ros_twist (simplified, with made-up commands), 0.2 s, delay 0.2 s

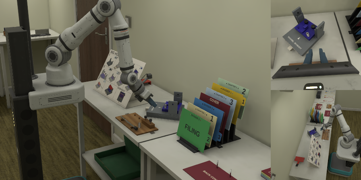R 489 -281 108, 65 2 -76, 5 -100 2, 23. Base. Camera -389 -1879 850, 41 85 -34, 90 -43 0

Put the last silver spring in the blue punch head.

twist: {linear: {x: -0.177, y: -0.071, z: -0.060}, angular: {x: 0.04, y: -0.10, z: -0.11}}
gripper: {position: 0.023}
cmd_vel: {linear: {x: 0.000, y: 0.000}, angular: {z: 0.00}}
